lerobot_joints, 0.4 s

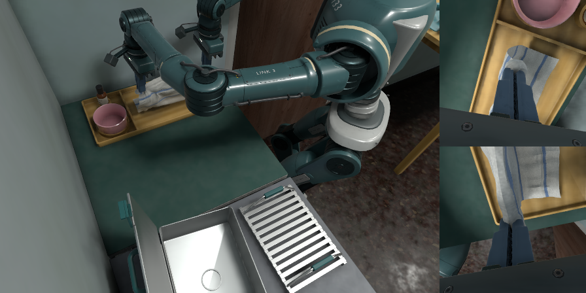R joints 84 -9 -86 71 81 -90 25, 435 135 950, 3 4 -100, 81 -59 0, 2. L joints 87 44 -88 75 -97 89 -90, 561 313 950, 3 7 -100, 87 -50 -1, 2. Torso joints 401. Base. Camera 72 859 1617, 22 -55 -80, -89 -44 6
{"right_j1.pos": 84.0, "right_j2.pos": -8.7, "right_j3.pos": -85.8, "right_j4.pos": 70.5, "right_j5.pos": 81.5, "right_j6.pos": -90.5, "right_j7.pos": 25.0, "right_grip.pos": 2, "left_j1.pos": 86.5, "left_j2.pos": 44.4, "left_j3.pos": -87.8, "left_j4.pos": 74.6, "left_j5.pos": -96.8, "left_j6.pos": 89.4, "left_j7.pos": -89.7, "left_grip.pos": 1, "t1.pos": 401.4, "forward.pos": 0.0, "left.pos": 0.0, "turn_left.pos": 0.0}

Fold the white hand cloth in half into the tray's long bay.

{"right_j1.pos": 79.8, "right_j2.pos": -12.6, "right_j3.pos": -88.8, "right_j4.pos": 72.2, "right_j5.pos": 78.2, "right_j6.pos": -88.0, "right_j7.pos": 30.9, "right_grip.pos": 5, "left_j1.pos": 82.4, "left_j2.pos": 53.0, "left_j3.pos": -89.0, "left_j4.pos": 84.7, "left_j5.pos": -99.0, "left_j6.pos": 85.2, "left_j7.pos": -87.6, "left_grip.pos": 0, "t1.pos": 401.5, "forward.pos": 0.0, "left.pos": 0.0, "turn_left.pos": 0.0}
